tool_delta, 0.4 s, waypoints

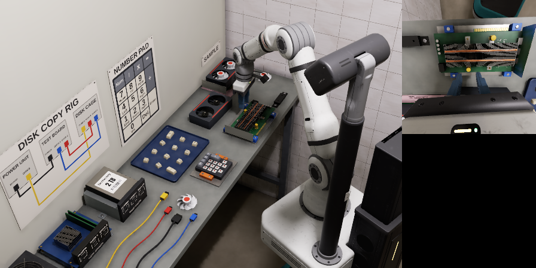R 116 1257 1630, 0 100 1, -46 1 -89, 33. Base. Camera 1328, -3 66 75, 100 4 0

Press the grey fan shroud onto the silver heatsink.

R475506481507502467511
